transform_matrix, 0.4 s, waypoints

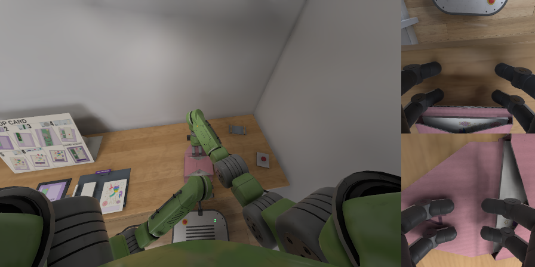R 491 3 4, -22 0 -98, -98 -1 22, 28, tips 19 -22 131, 18 22 131, -18 22 130, -18 -22 131. L 246 -1 18, 13 0 -99, -1 100 0, 60, tips 19 38 139, 18 -38 139, -18 -38 138, -18 38 138. Base. Head -2 55. Camera 103 -2 747, 57 -3 -82, -4 -100 0
right matrix: 0.011 -0.976 -0.215 0.491 -1.000 -0.010 -0.003 0.003 0.000 0.215 -0.977 0.004; gripper: 0.028; thumb: 0.019 -0.022 0.131; index: 0.018 0.022 0.131; middle: -0.018 0.022 0.130; ring: -0.018 -0.022 0.131
left matrix: -0.991 -0.010 0.133 0.246 -0.011 1.000 0.000 -0.001 -0.133 -0.001 -0.991 0.018; gripper: 0.060; thumb: 0.019 0.038 0.139; index: 0.018 -0.038 0.139; middle: -0.018 -0.038 0.138; ring: -0.018 0.038 0.138
base: 0.000 0.000 0.000
head: -0.043 0.959

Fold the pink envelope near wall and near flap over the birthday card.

right matrix: 0.010 -0.973 -0.229 0.488 -1.000 -0.010 -0.002 0.001 0.000 0.229 -0.974 -0.001; gripper: 0.031; thumb: 0.018 -0.024 0.133; middle: -0.018 0.022 0.131; ring: -0.018 -0.023 0.132
left matrix: -0.980 -0.008 0.198 0.281 -0.009 1.000 -0.003 -0.001 -0.197 -0.004 -0.980 0.028; ring: -0.018 0.038 0.139
head: -0.043 0.957
